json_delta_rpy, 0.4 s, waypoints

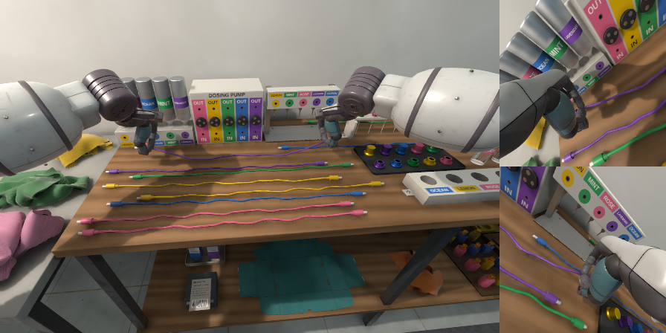R 882 -316 842, 4 -16 -99, 100 2 4, 0, tips 24 48 134, 28 67 135, 9 55 88. L 889 264 842, 2 16 -99, -100 4 -1, 0, tips 24 -47 134, 28 -67 136, 9 -55 88. Base. Head -5 38. Camera 262 -7 1248, 78 -6 -62, -8 -100 0

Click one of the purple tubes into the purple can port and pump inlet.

{"right": {"position": {"x": -17.0, "y": 15.8, "z": 42.6}, "rotation": {"roll": -1.4, "pitch": 2.4, "yaw": 14.8}, "thumb": {"thumb_x": 1.1, "thumb_y": 9.1, "thumb_z": -4.1}, "index": {"index_x": 1.0, "index_y": -7.1, "index_z": -4.1}, "middle": {"middle_x": 0.0, "middle_y": 0.0, "middle_z": -4.3}}, "left": {"position": {"x": -21.2, "y": -3.0, "z": 43.8}, "rotation": {"roll": 0.9, "pitch": -1.4, "yaw": -15.1}, "thumb": {"thumb_x": 1.0, "thumb_y": -5.1, "thumb_z": -2.9}, "index": {"index_x": 1.0, "index_y": 3.9, "index_z": -2.0}, "middle": {"middle_x": 0.0, "middle_y": 0.0, "middle_z": -1.6}}, "base": {"forward": 0.0, "left": -0.2, "turn_left": 0.0}, "head": {"pan": 0.1, "tilt": 0.0}}
